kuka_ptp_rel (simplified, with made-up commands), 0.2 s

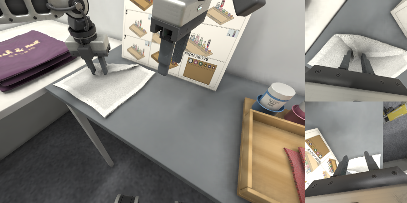R joints 118 20 -90 99 -65 88 20, 380 -4 147, 6 11 -99, -87 49 0, 49. L joints 110 44 -110 90 -80 80 -132, 512 239 21, 10 1 -99, 9 -100 0, 30. Torso joints 228. Base. Head 6 47. Camera 119 8 301, 68 7 -73, 10 -99 0

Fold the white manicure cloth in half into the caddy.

L: GRIP(24.5)
